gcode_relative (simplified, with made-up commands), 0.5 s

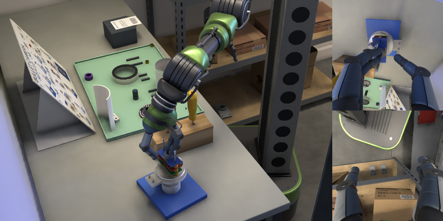R 116 -245 656, 6 15 -99, 91 40 12, 126, tips 0 -75 146, 12 74 147, -12 74 147. L 360 742 1031, 0 0 -100, 85 52 0, 29, tips 0 23 146, 12 -22 147, -12 -23 147. Base. Camera 298 1639 1902, 4 -77 -63, -100 -1 -4

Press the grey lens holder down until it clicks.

T1 G91 G1 X-0.7 Y-1.3 Z-0.3
T2 G91 G1 X-0.7 Y-2.0 Z-10.4 A0.1 B-0.1 C0.0 S27.7
